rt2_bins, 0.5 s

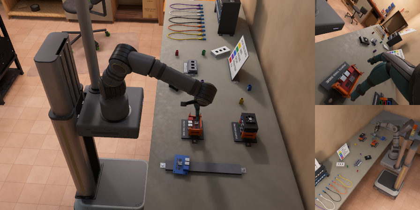R 429 -79 127, 2 -1 -100, 1 100 -1, 81, tips 12 -14 101, 18 89 104, 3 93 104. Base. Camera 305 -948 1000, -4 71 -70, 100 6 1

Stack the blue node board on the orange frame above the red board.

0 129 129 128 128 128 128 0 128 128 128 128 128 128 128 128 128 118 115 128
